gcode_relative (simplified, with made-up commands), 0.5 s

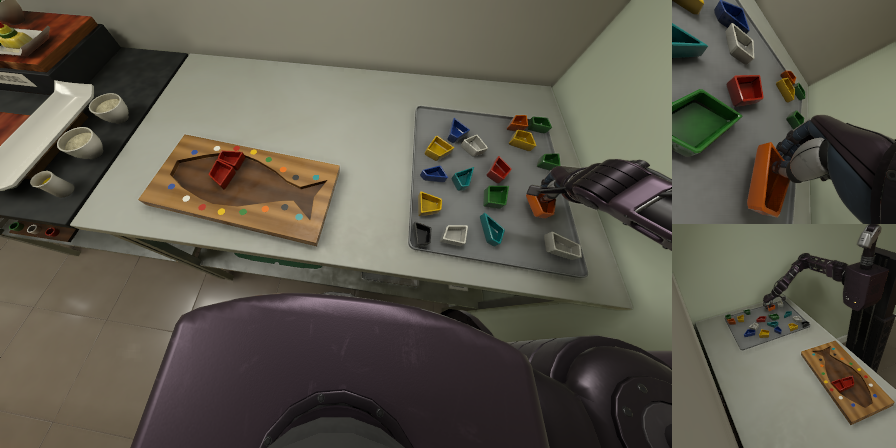R 439 -459 45, -4 -27 -96, 96 -29 5, 0, tips 13 35 104, 20 46 105, 5 45 106, -8 34 53, -18 33 48. Base. Camera 110 3 503, 41 5 -91, 11 -99 0

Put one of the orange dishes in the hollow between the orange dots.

G91 G1 X-0.6 Y0.4 Z18.6
M100 (middle) -0.4 -1.4 -0.3
M100 (ring) 0.2 -0.3 -3.0
M100 (little) -0.8 0.6 -3.4
